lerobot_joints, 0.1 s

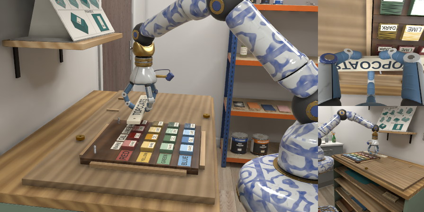R joints 15 40 -23 78 16 65 -101, 534 -267 86, -1 -1 -100, 47 88 -1, 48, tips 0 -31 136, 26 13 136, -31 18 138. Torso joints 544. Base. Camera 338 812 418, 12 -95 -28, -99 -14 3
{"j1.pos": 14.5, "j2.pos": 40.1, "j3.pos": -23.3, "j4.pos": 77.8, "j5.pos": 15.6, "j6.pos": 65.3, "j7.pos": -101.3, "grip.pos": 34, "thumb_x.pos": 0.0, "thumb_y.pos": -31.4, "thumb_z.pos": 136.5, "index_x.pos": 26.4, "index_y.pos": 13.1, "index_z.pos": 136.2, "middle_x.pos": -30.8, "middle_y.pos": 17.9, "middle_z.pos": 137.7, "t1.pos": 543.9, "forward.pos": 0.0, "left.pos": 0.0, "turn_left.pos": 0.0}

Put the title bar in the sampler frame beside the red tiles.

{"j1.pos": 8.3, "j2.pos": 39.7, "j3.pos": -23.2, "j4.pos": 78.4, "j5.pos": 15.9, "j6.pos": 65.2, "j7.pos": -94.5, "grip.pos": 24, "thumb_x.pos": 0.0, "thumb_y.pos": -29.5, "thumb_z.pos": 135.8, "index_x.pos": 22.7, "index_y.pos": 13.7, "index_z.pos": 135.7, "middle_x.pos": -22.4, "middle_y.pos": 13.0, "middle_z.pos": 135.2, "t1.pos": 543.6, "forward.pos": 0.0, "left.pos": 0.2, "turn_left.pos": 0.0}
